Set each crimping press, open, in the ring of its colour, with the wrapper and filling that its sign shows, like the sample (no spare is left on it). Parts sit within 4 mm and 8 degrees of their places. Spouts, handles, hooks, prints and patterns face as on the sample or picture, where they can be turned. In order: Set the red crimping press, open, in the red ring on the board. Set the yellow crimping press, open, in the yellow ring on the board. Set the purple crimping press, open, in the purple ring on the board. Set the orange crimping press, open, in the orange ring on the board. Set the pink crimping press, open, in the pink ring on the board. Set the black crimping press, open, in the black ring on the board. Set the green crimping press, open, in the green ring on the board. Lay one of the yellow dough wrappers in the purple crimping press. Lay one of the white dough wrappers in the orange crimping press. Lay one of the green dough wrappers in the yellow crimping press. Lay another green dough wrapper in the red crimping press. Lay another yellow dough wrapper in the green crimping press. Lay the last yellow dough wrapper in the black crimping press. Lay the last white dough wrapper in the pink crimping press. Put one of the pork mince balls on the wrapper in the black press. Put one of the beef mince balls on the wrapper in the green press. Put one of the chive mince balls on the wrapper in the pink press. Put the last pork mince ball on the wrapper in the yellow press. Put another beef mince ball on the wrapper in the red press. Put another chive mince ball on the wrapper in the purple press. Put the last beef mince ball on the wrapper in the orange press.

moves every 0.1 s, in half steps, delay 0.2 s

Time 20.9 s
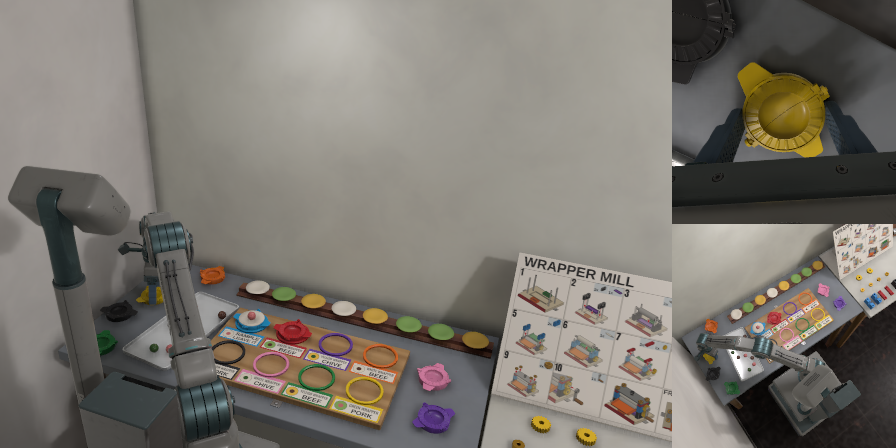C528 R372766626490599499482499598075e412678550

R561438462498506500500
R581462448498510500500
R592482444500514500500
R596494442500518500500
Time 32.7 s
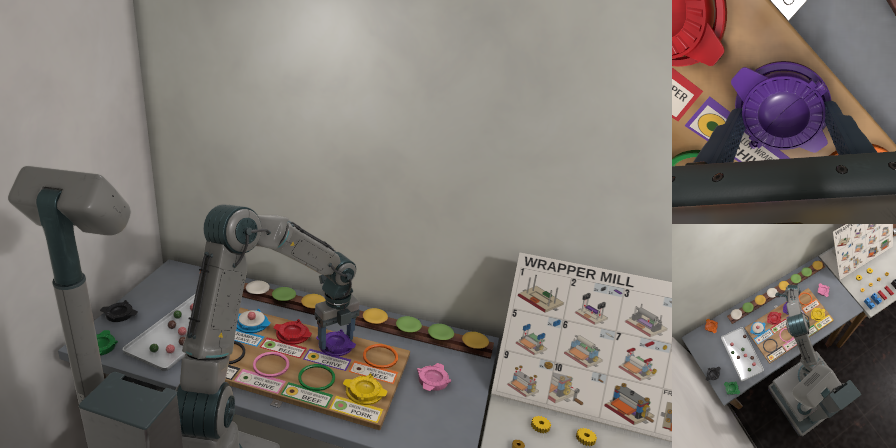C528 R513762574501600500585499553075e455654529

hold
R500490500
R500474500
R487458510500498500500
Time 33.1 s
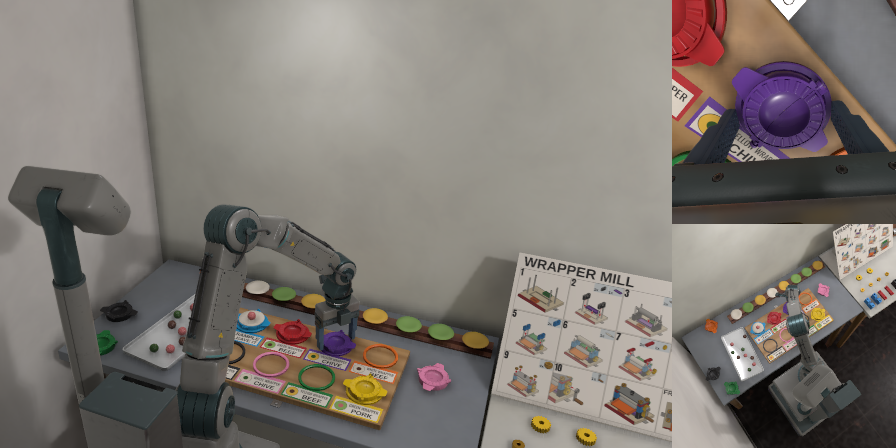C528 R513762574501600500585499553088e455654529

R466446528500492500500
R445452545498480500500
R430470558498462498500
R425490563498448498500
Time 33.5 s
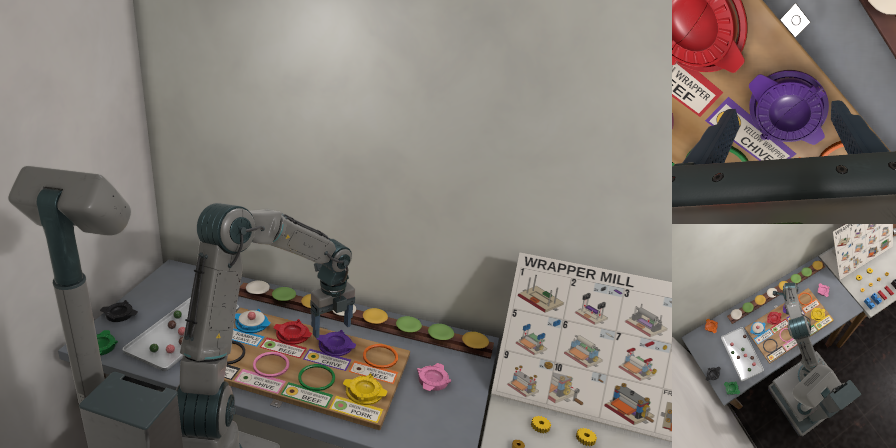C528 R509754577501600500584499555088e452652525

R425496563498440498500
R428500558498436498500
R428500558500434498500
R428500558499434496500
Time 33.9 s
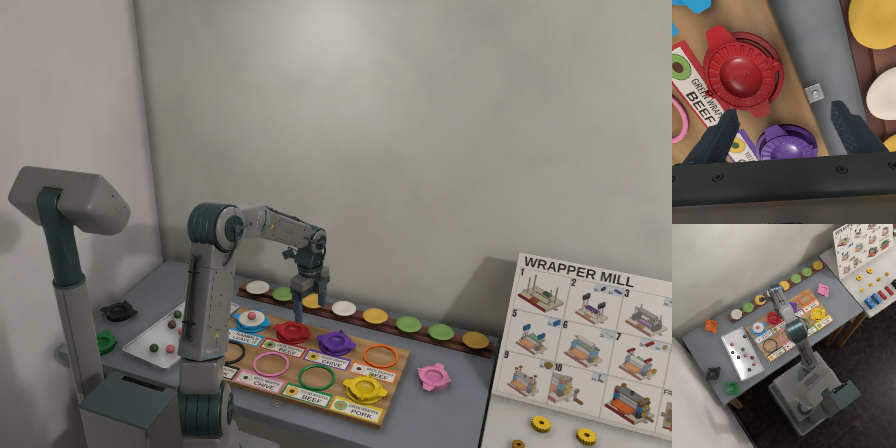C528 R492750591503600499555499584088e447651526

R429500560499436496500
R429500560500436498500
R429500560500434498500
R431500560501434496500
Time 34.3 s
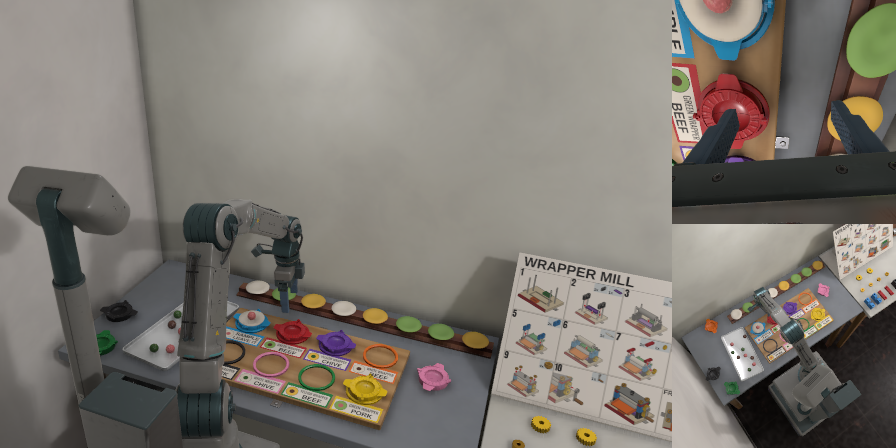C528 R476750604506600500509499600088e444653529

R429500560501436496500
R429500560502436498500
R429500560502436498500
R429500560502436498500
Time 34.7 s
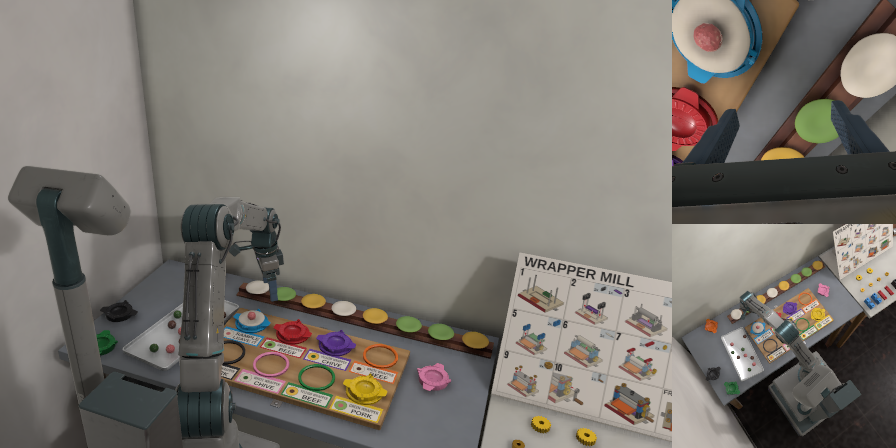C528 R461750616508600504461500592088e441656534

R429500560504434497500
R429500560504434499500
R429500560504436499500
R429500560504436499500
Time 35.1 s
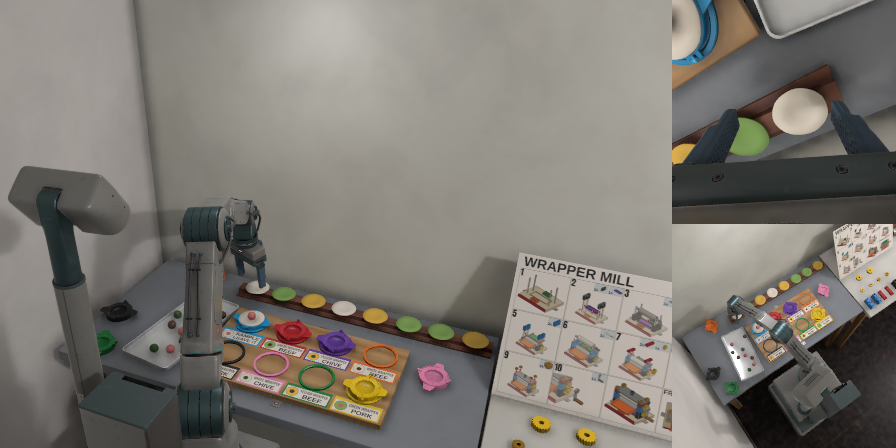C528 R445750629507599509422500563088e438661540

R427500561504434499500
R425500561504436499500
R423502563504436499500
R423510563504444501500
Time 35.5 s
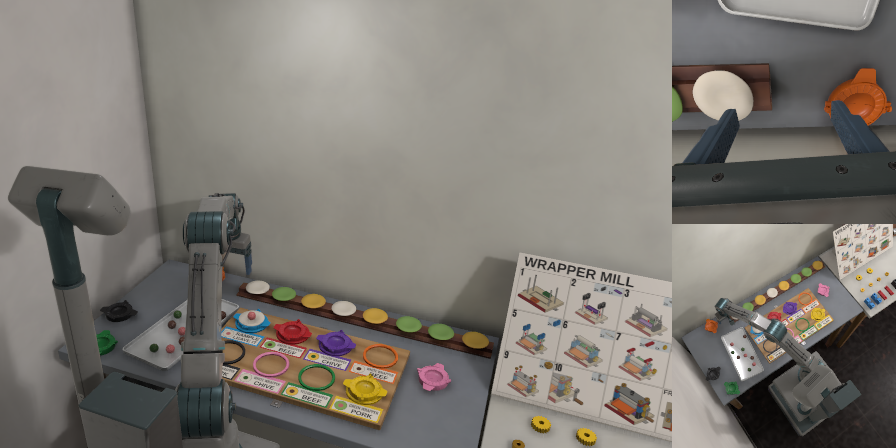C528 R429750642502599513402500519088e437668548

R427522561504458501500
R441532548502474500500
R464536528500488500500
R485526510
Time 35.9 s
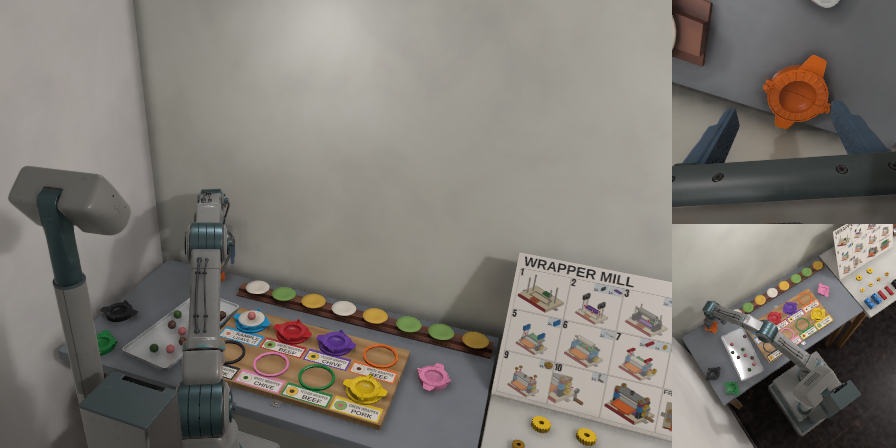C528 R413753655497599516402500482088e433681559

R498512502
hold
R500500500
hold
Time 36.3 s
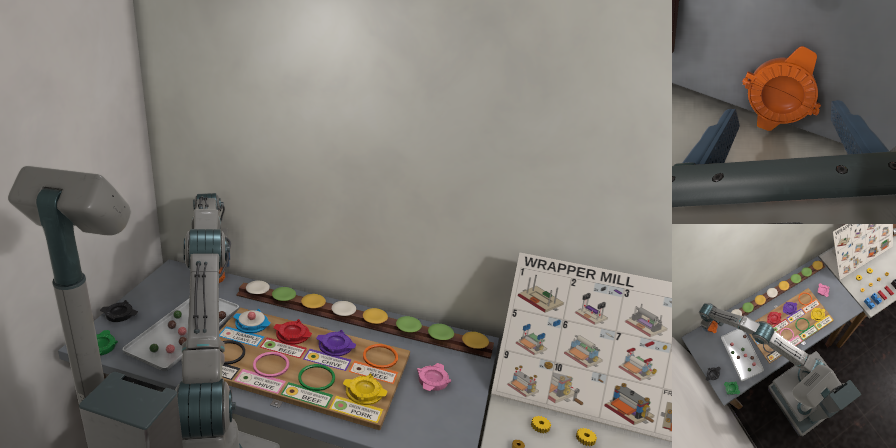C528 R410758657497599515402500479088e431687563

hold
R500510500
R502524500
R502534500500498500500
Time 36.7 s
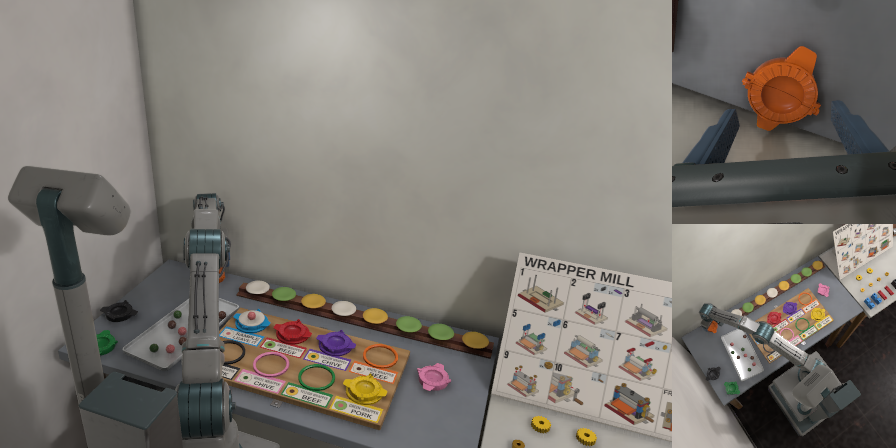C528 R410758657497599515402500479088e431687563

R500534500
R500528500
R500520500
R500510500
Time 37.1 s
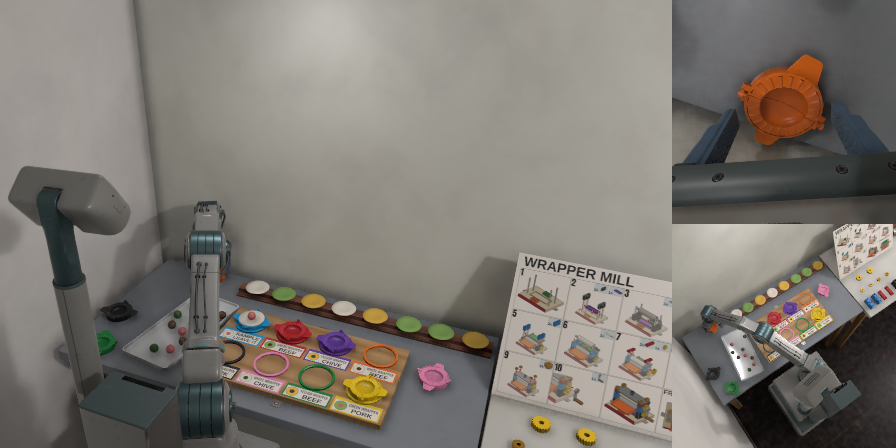C528 R410765657496599515402500479088e431689564

hold
hold
R500500500500500500484
hold
hold
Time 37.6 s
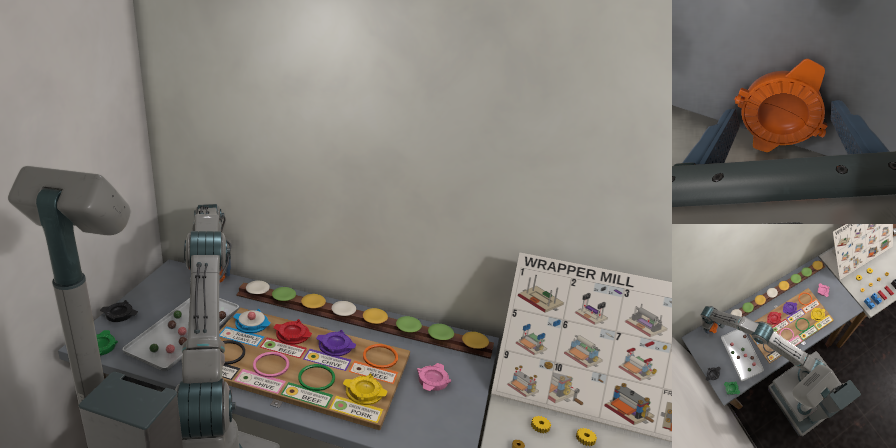C528 R410767657496599515402500479088e431690564

hold
hold
R502500498500500500495
hold
R500500500
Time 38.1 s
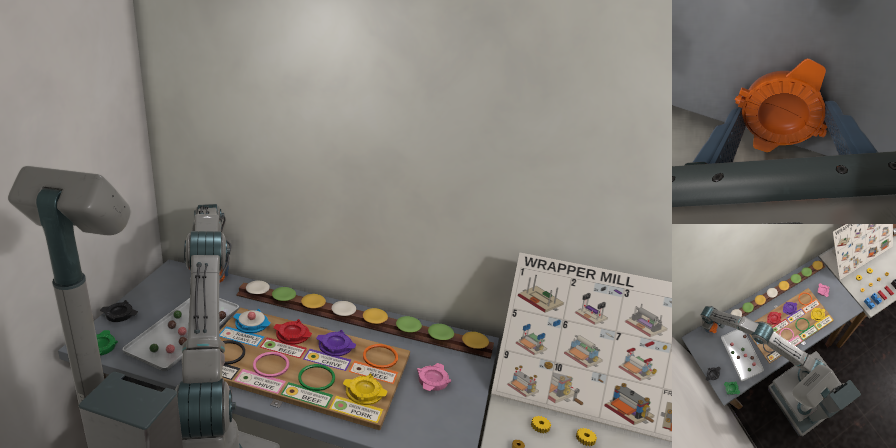C528 R410767657496599515402500479076e431690564

hold
hold
R502482500
R504460497
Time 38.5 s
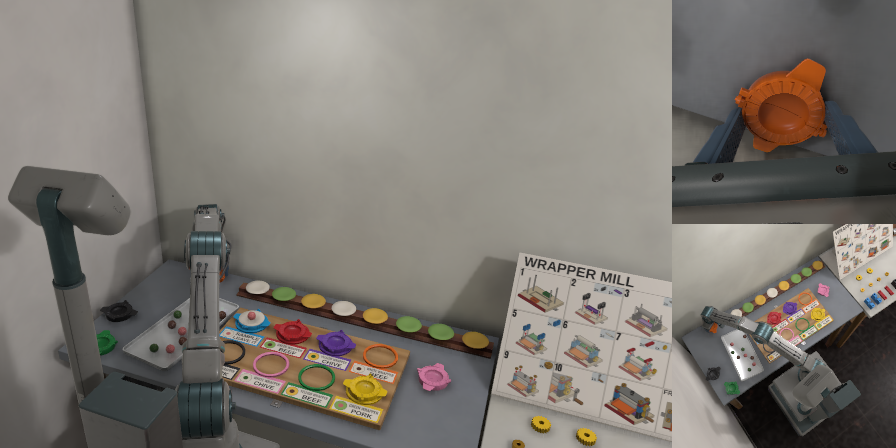C528 R410767657496599515402500479075e431690564

R518436487500498500500
R534424474500494500500
R560438456500488500500
R578462445500482500500
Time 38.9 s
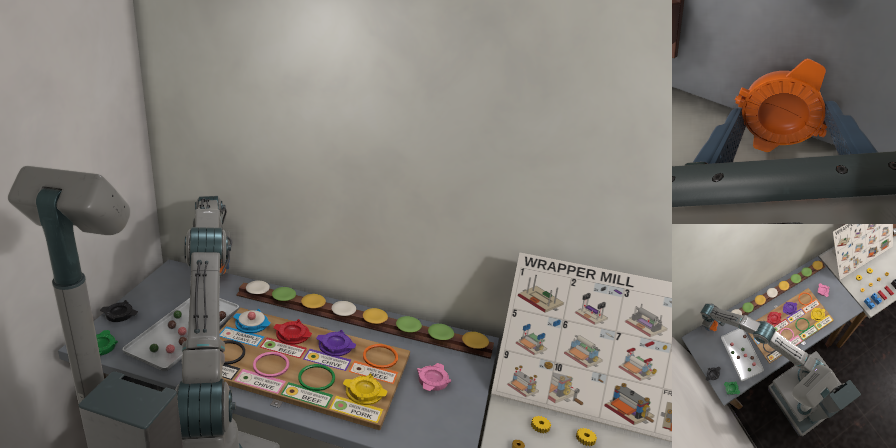C528 R411759656496599515402500478075e432686562

R587484437500474500500
R589494435498468500500
R589500435498464500500
R591500435500464500500
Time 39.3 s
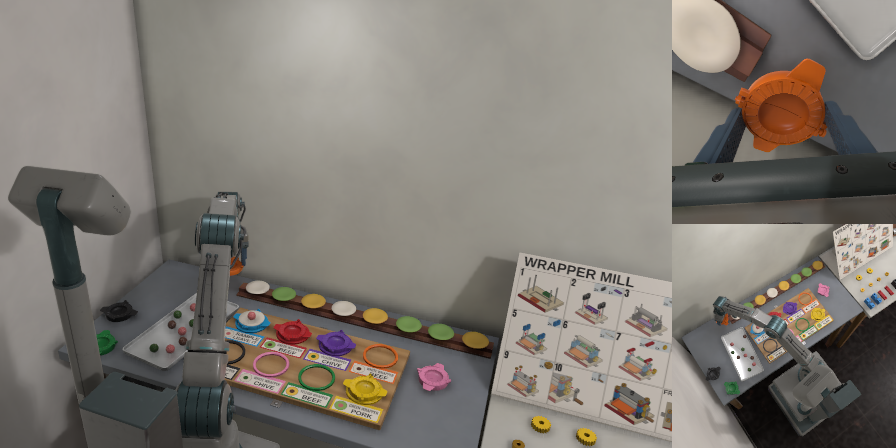C528 R427750646494599516406500465075e442671552

R591500435500464500500
R589498435498464500500
R589500435498464500500
R589500435500464500500
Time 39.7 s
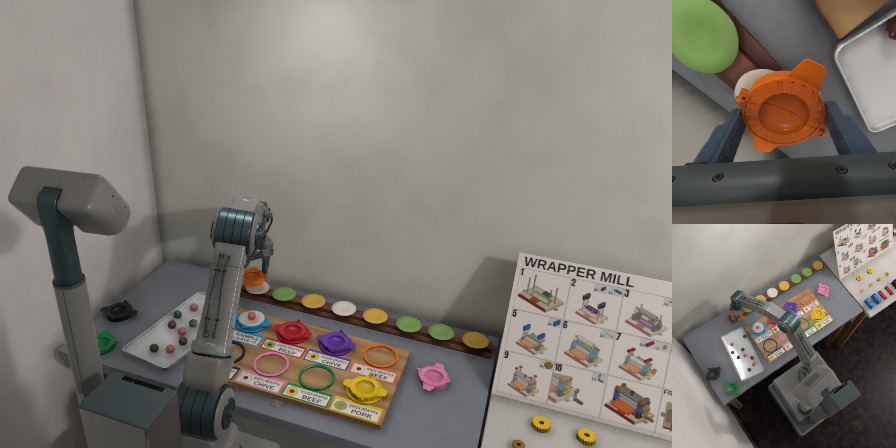C528 R449750630490599513421500439075e454662541

R589498435500464500500
R591498435498464500500
R589500435498466500500
R589500435500466500500
